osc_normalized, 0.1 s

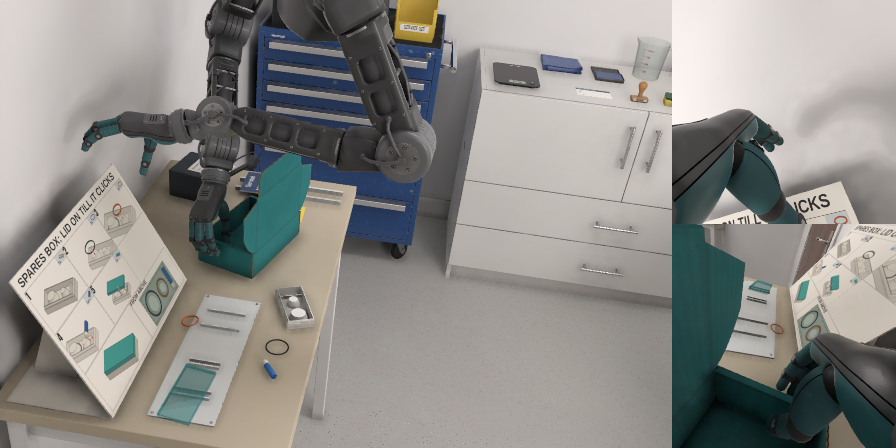R 204 61 57, -22 17 -96, 62 79 0, 29, tips 15 25 124, 21 69 125, 4 69 126, -12 69 122. L 407 117 313, 53 -18 -83, -84 5 -55, 96, tips 15 12 123, 21 -106 124, 4 -106 125, -13 -107 122. Base. Camera 333 1516 1017, -22 -83 -52, -97 21 9

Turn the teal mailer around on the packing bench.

[-0.002, -0.004, -0.002, 0.000, 0.000, 0.000, 0.52, -0.001, 0.022, -0.001, 0.000, -0.026, 0.000, 0.000, -0.039, 0.000, 0.000, -0.031, 0.000, 0.000, 0.000, 0.000, 0.000, 0.000, 0.000, -1.00, 0.000, 0.000, 0.000, 0.000, 0.000, 0.000, 0.000, 0.000, 0.000, 0.000, 0.000, 0.000, 0.000, 0.000, 0.000]
